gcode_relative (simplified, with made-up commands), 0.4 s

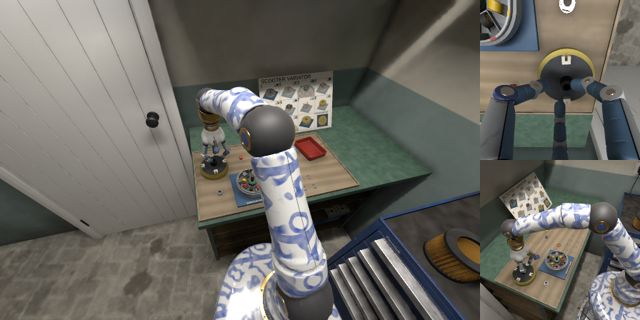R 563 164 105, 0 0 -100, 41 91 0, 36, tips 0 -26 146, 23 13 146, -23 13 147. Base. Head -8 47. Camera 20 140 644, 68 -10 -73, -14 -99 0

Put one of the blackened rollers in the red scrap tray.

G91 G1 X-53.5 Y-66.1 Z27.2 A0.0 B0.0 C0.0 S36.5
